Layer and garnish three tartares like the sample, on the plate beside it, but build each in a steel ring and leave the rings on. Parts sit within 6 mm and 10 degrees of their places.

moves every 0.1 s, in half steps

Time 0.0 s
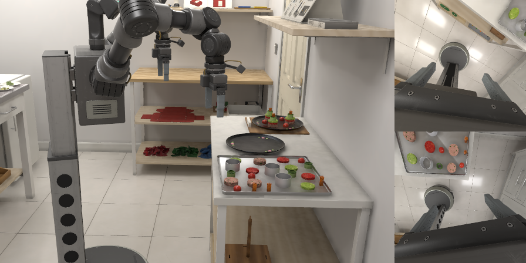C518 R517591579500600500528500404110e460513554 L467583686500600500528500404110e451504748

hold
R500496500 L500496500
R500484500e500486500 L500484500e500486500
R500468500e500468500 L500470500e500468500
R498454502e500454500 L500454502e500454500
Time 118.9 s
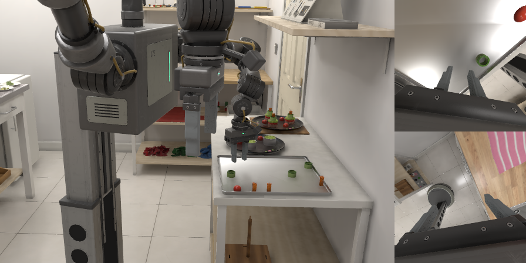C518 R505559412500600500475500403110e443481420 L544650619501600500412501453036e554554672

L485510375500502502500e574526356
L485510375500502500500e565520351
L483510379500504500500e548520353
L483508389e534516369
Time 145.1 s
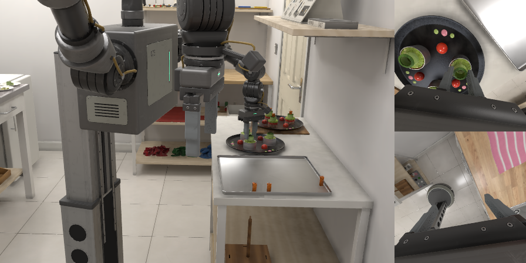C518 R505559412500600500475500403110e443481420 L563648685500600500414500449031e515547705

L500508500
hold
hold
L500496500
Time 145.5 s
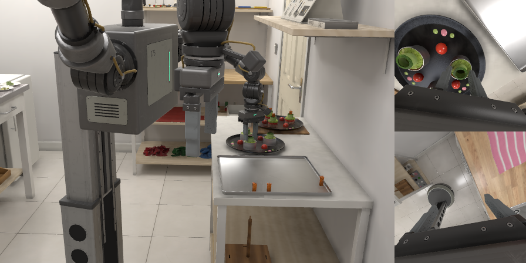C518 R505559412500600500475500403110e443481420 L563649685500600500414500449039e516547705

L500480500
L502462496
L513460475
L526474449500500500497
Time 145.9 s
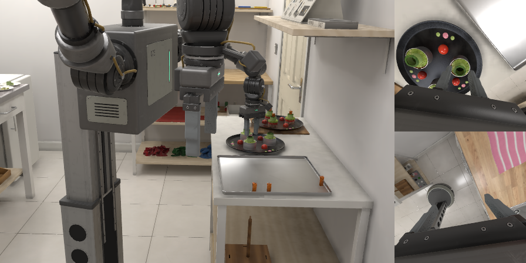C518 R504559412500600500475500403110e443481420 L564643682500600500414500449039e515546705

Re500502500 L544490423e566490468
L554500406
L559504398500500500497
L557508396
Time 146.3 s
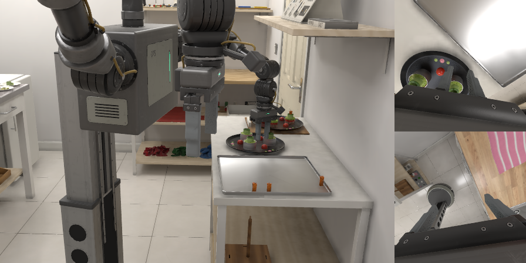C518 R505559412500600500475500403110e443482420 L574643664500600500414500449033e529545697

L555508398500500500497
L555508398
L555508398498500500497
L557508398e577506419
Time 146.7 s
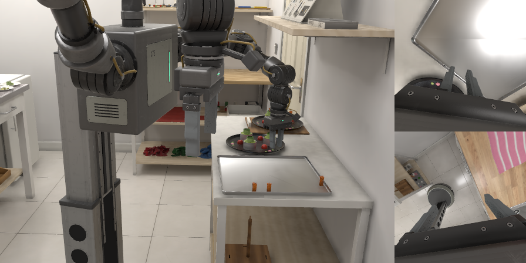C518 R505559412500600500475500403110e443482420 L585645645500600500414500449027e546546683

L557510400e571504414
L557508398
L555508400
L557508398
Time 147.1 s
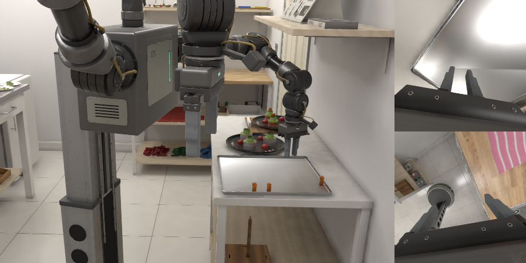C518 R505559412500600500475500403110e443482420 L595646627500600500414500449027e559547666

L557508398
L557508398
L555508400
L554508404
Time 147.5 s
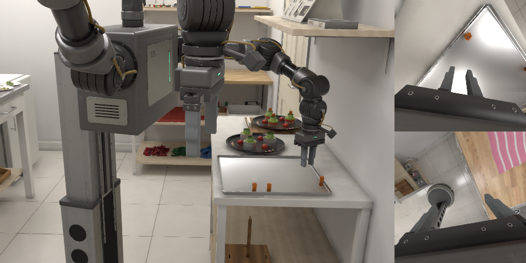C518 R505559412500600500475500403110e443482420 L608648605500600500414500449027e568550645

L547508413
L541506426
L531502445
L521502462
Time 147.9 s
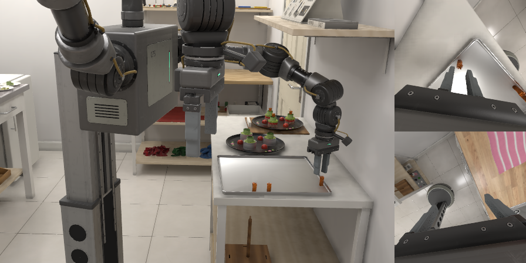C518 R505559412500600500475500403110e443482420 L615649592500600500414500449027e571553626

L510502481
hold
hold
hold
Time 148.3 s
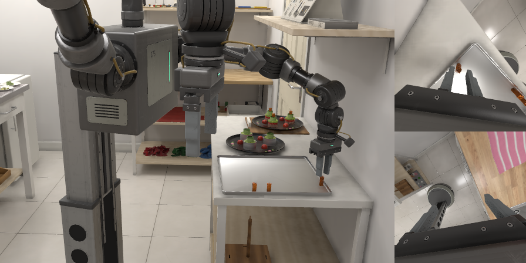C518 R505559412500600500475500403110e443482420 L616650590500600500414500449027e571554623

L501512506
L503524508500500500497
L501530508
L500524502500500500497
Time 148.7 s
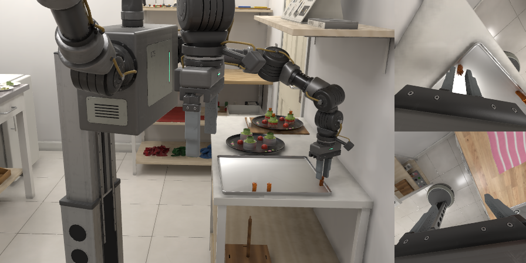C518 R505559412500600500475500403110e443482420 L616654591500600500414500449021e571557622

L500514502
hold
hold
L500500500500500500497
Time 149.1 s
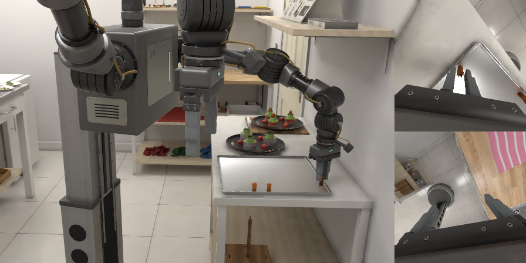C518 R505559412500600500475500403110e443482420 L616655591500600500414500449018e571558622

L500500500e503492494
L500500500500500500497e500492498
hold
L498496500
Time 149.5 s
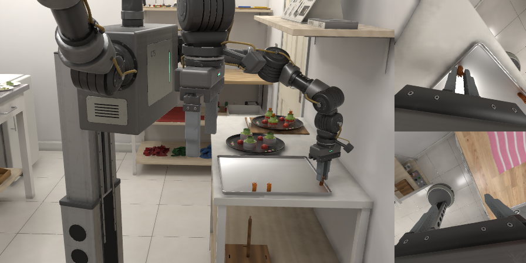C518 R505559412500600500475500403110e443482420 L616655591500600500414500449016e571557621

L498476502
L497456510
L485446538
L469452571
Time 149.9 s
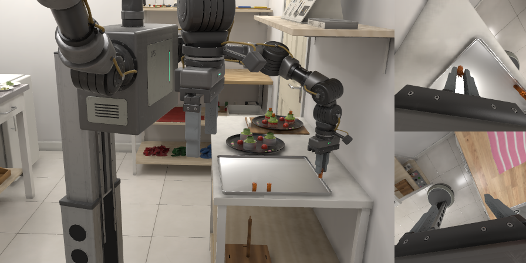C518 R505559412500600500475500403110e443482420 L614647595500600500414500449016e571552627

L456466599
L450482611
L449490617
L449492617e460484614
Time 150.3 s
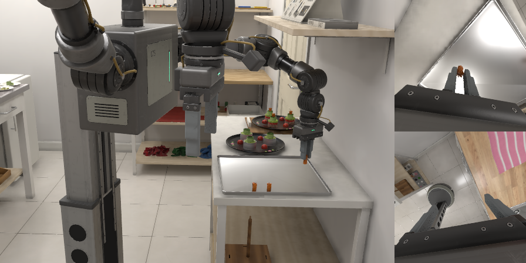C518 R505559413500600500475500403110e443482420 L605643617500600500414500449016e566547651

L450492615e453484607
L448492614e447482602
L447494616
L450494615
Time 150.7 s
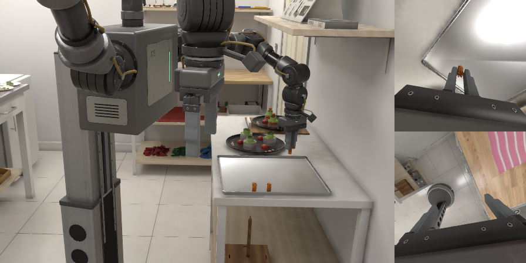C518 R505559412500600500475500403110e443482420 L596642636500600500414500449016e555544672

L449492617
L449492617
L449494617
L449492617
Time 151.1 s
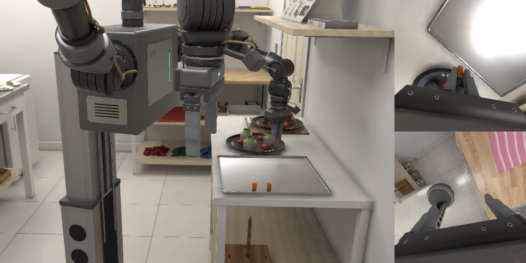C518 R505559412500600500475500403110e443482420 L585641662500600499414500449016e541544688

L450492615
L449492617
L450494615
L449492617
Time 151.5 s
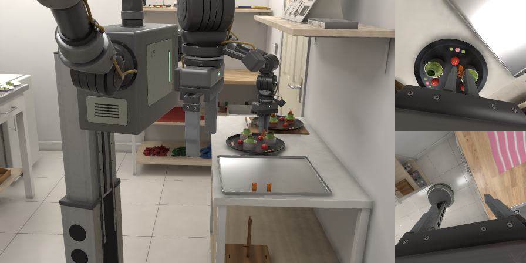C518 R505559412500600500475500403110e443482420 L575639684500600499414500449016e525544700

L450492613
L450492613
L455494601
L461494588
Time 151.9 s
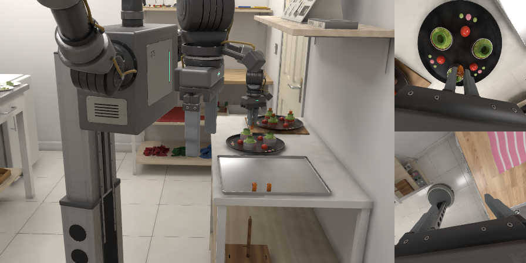C518 R504559412500600500475500403110e443482420 L567638703500600499414500449016e511545706

L472496567
L480498546
L491500523
L497500508
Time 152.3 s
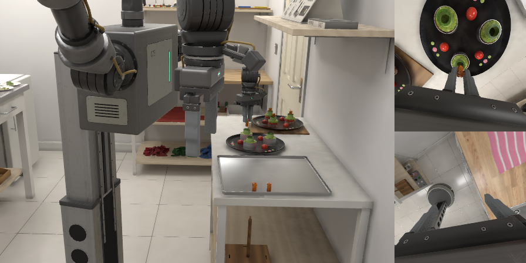C518 R505559412500600500475500403110e443482420 L562638713500600499414500449016e507545708

L500498500
L500498500502500500500
hold
L500500500
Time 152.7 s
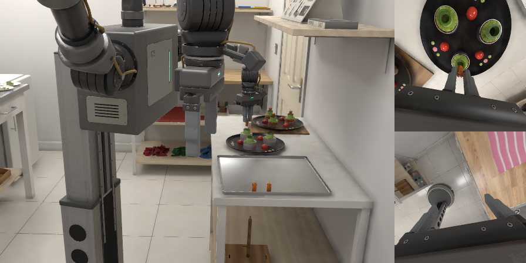C518 R505559412500600500475500403110e443482420 L562637713500600500414500449016e507545708

L500508500
L498520502
L498530502
L498532502
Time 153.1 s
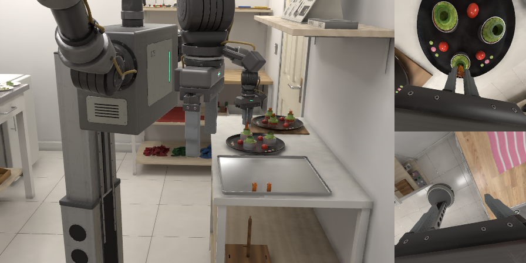C518 R505559412500600500475500403110e443482420 L562641714500600500414500449016e507546708

L500528500
L500524500
L500516500
hold
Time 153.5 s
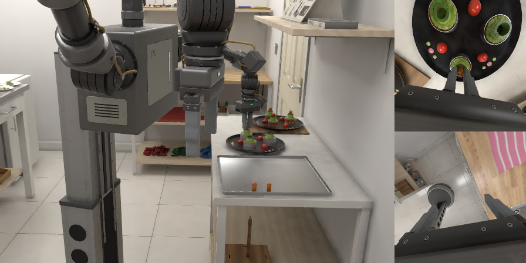C518 R505559412500600500475500403110e443482420 L562645714500600500414500449016e509546707

L500500500
hold
hold
L500500500500500500508
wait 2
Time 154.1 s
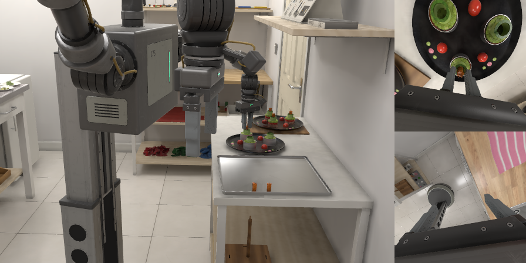C518 R505559412500600500475500403110e443482420 L562646714500600500414500449024e509546707

hold
L500496498
L500478498
L499462492
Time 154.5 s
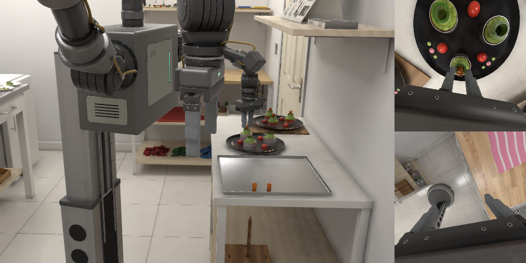C518 R505559412500600500475500403110e443482420 L562643713500600500414500449024e509546707

L500462468
L502476436500500500503
L502492403
L504502386
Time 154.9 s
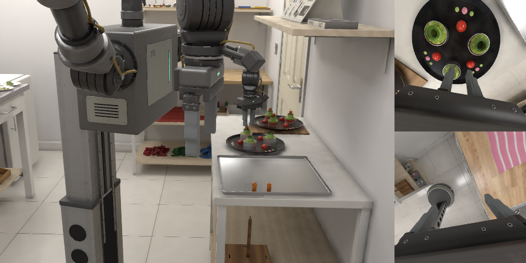C518 R504559412500600500474500403110e443482420 L562639700500600500414500449027e507545708

L503508379
L505510378
Re498500500 L503510379e553492478
L503510377498500500500e564490472
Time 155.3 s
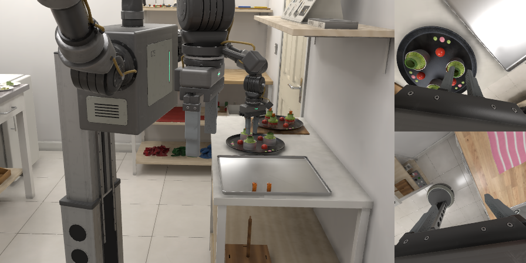C518 R505559412500600500474500403110e443482420 L563641676500600501414500449027e515545705

L505508380e571490464
L503510377e576496457
L501510379e583498448
L503510377
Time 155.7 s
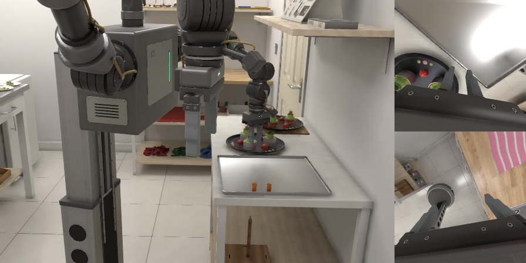C518 R505559412500600500474500403110e443482420 L564643653500600500414500449027e530544697

L503510379
L503510377
L503510379
L503510379e582506405
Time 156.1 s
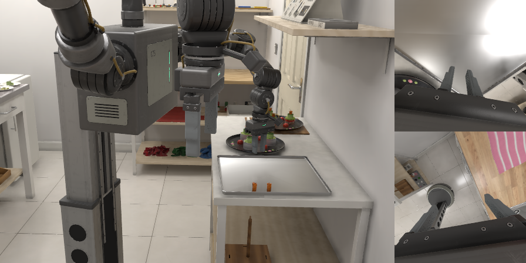C518 R505559412500600500475500403110e443482420 L564645632500600500414500449027e547545682

L503510377
L503510379
L503510379
L503510379
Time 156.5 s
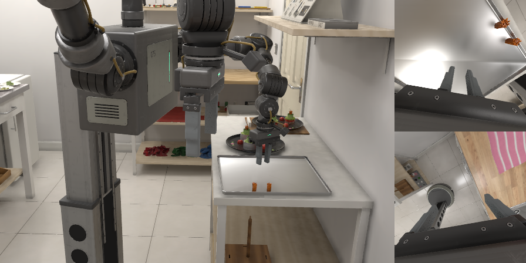C518 R505559412500600500475500403110e443482420 L565647606500600500414500449027e561548661

L503510379e547512381
L503510381e538508384
L503508394
L501506409
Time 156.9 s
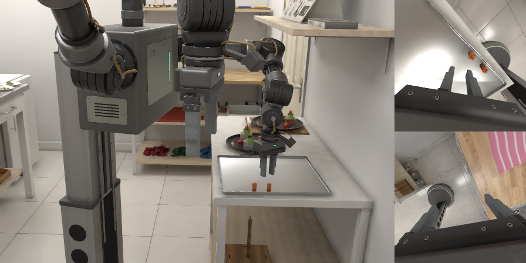C518 R505559412500600500474500403110e443481420 L566649586500600500414500449027e569550638

L502504434
L502502454
L501502478
hold
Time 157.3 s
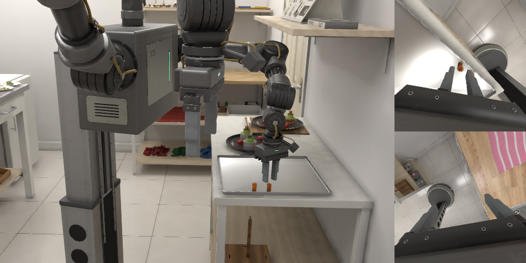C518 R505559412500600500475500403110e443482420 L566650575500600500414500449027e571552628

hold
hold
L500512500
L500526500500500500497
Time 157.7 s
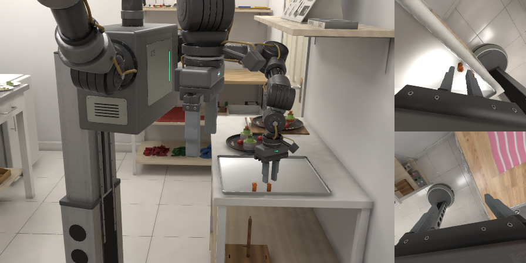C518 R505559412500600500475500403110e443482420 L566651575500600500414500449027e571552628

L500530500
L500524500
L500514500500500500497
hold
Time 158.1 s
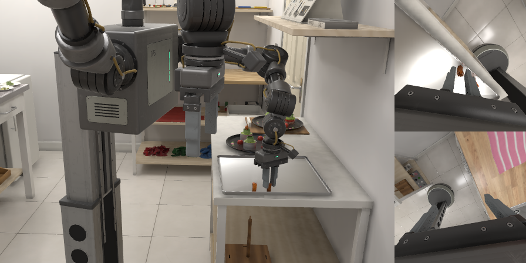C518 R505559412500600500475500403110e443482420 L566655575500600500414500449021e570556628

L500500500500500500497
hold
L500500500500500500497
hold
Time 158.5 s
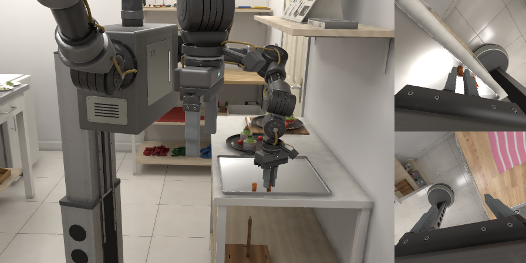C518 R505559412500600500475500403110e443482420 L566655575500600500414500449016e570556628

hold
L500496502
L500480502
L503462510
L506458535e499464540
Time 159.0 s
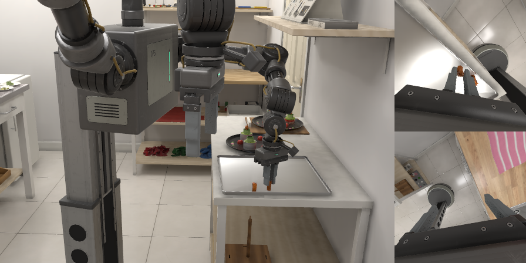C518 R505559412500600500475500403110e443482420 L566653575500600500414500449016e571554629

L512466568e493462570
L516478599
L520484613
L520488619
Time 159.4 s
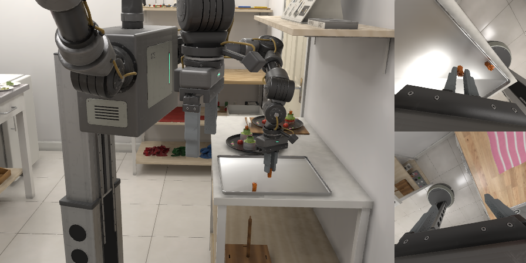C518 R505559412500600500474500403110e443482420 L569646592500600500414500449016e568548645

L520490619
L520490617500500500500e453482603
L520490615e450482595
L522490618e447482590
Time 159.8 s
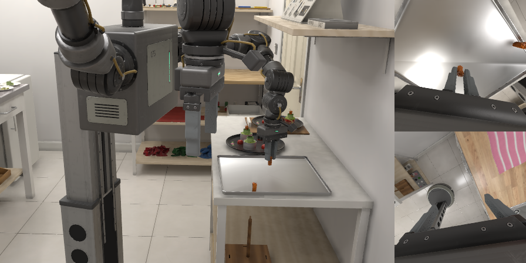C518 R505559412500600500475500403110e443481420 L573644615500600500414500449016e559545666

L520492619
L522490618
L520490619
L522490618
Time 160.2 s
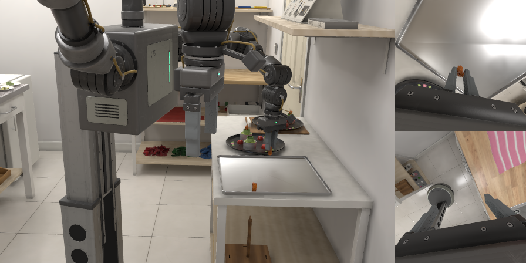C518 R505559412500600500475500403110e443482420 L577643638500600500414500449016e547543682

L520490619e445488554
L520490617
L520490617
L522490618
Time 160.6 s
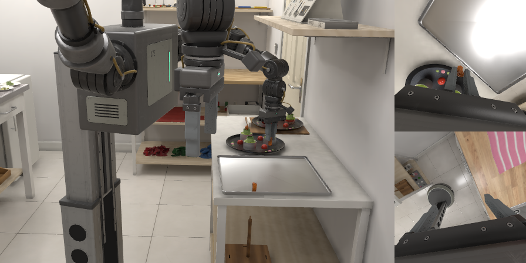C518 R505559412500600500475500403110e443482420 L580641658500600500414500449016e537542692

L522490618
L522490616
L520490613
L517490605
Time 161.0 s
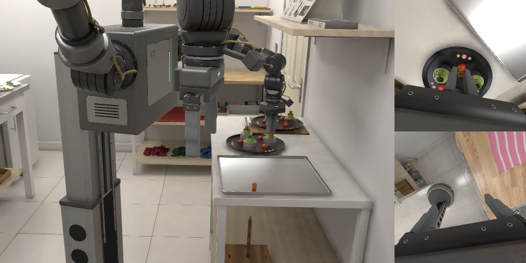C518 R505559412500600500475500403110e443482420 L585639684500600499414499449016e532542696

L515492589
L512494566
L509496543e507496495
L503498523e504492497
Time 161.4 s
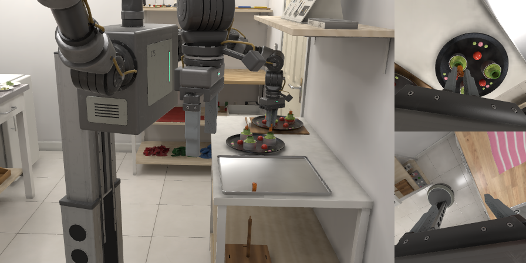C518 R505559412500600500475500403110e443482420 L587638698500600499414499449016e532542695

hold
hold
L500500500
hold
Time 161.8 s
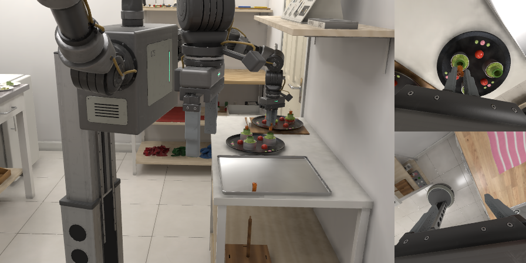C518 R505559412500600500475500403110e443482420 L587637699500600500414500449016e532542695

hold
L500512500
L500526500e504520497
L500534500
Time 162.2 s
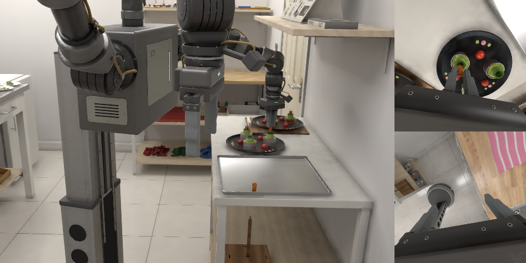C518 R505559412500600500475500403110e443482420 L587639700500600500414500449016e533543695

L500532500
L500526500
L500520500
L500510500
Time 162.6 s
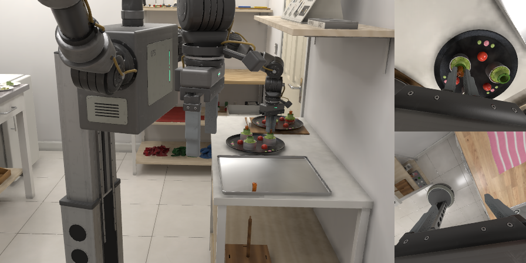C518 R505559412500600500475500403110e443481419 L587645700500600500414500449016e534546694

hold
hold
hold
L500500500500500500509
hold
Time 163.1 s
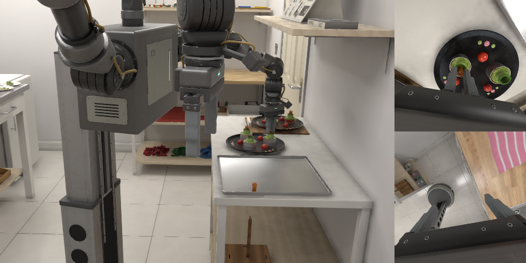C518 R505559412500600500475500403110e443481419 L587646700500600500414500449023e534546694

hold
hold
L500496500
L498478498
L497460492
